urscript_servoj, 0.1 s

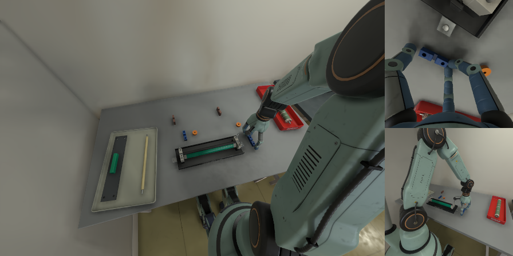R joints 29 11 125 10 35 -35, 313 -178 18, 0 1 -100, 100 -3 0, 44, tips 0 -75 147, 7 3 146, -7 3 146. Torso joints 153. Base. Head -14 56. Camera 51 193 591, 54 -14 -83, -24 -97 0
servoj([0.5008, 0.1892, 2.1847, 0.1794, 0.6025, -0.6151])
rq_move(176)
set_thumb([0.000, -0.075, 0.147])
set_index([0.007, 0.003, 0.146])
set_middle([-0.007, 0.003, 0.146])
set_torso([0.153])
set_base([0.000, 0.000, 0.0000])
set_head([-0.2455, 0.9780])

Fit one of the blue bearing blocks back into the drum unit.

servoj([0.5024, 0.1914, 2.1881, 0.1815, 0.5957, -0.6194])
rq_move(180)
set_thumb([0.000, -0.076, 0.147])
set_index([0.005, 0.003, 0.145])
set_middle([-0.005, 0.003, 0.145])
